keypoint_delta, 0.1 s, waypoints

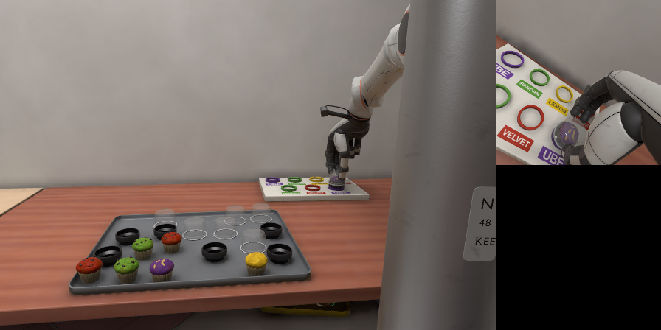R 292 264 1064, 0 100 2, -5 -2 100, 52, tips 21 30 176, 34 103 178, 9 103 178, -14 58 93, -30 55 84. Base. Camera 1143, 0 22 97, 100 0 0

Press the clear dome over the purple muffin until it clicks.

R500506500501501496500500505t500500500i500500500m500499500r500499501l500500500 B500500500
